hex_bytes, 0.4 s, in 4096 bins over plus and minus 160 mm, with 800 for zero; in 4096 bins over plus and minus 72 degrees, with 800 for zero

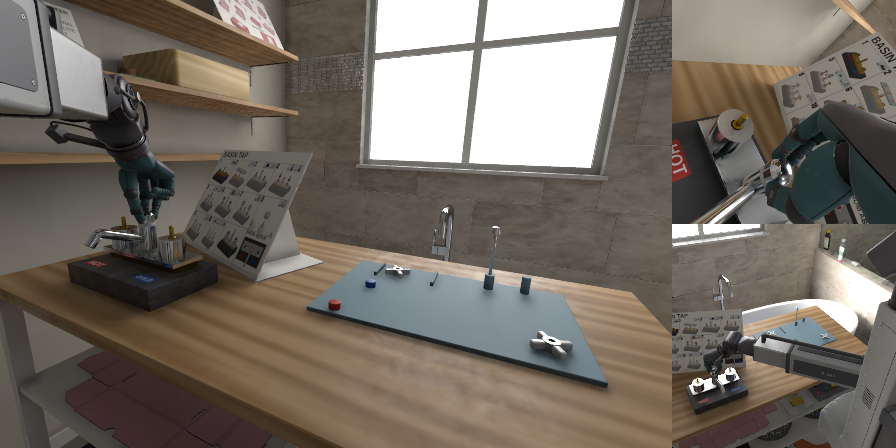R -375 134 632, 0 100 0, -7 0 100, 20, tips 14 31 121, 23 66 123, 6 66 122, -8 30 74, -17 31 65. Base. Camera 273, 1 22 98, 100 -3 0

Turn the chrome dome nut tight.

81B80A7F77FE80A952F0C7F37C783480582180E7FC8198108077EE7C67F87F77B9800800800
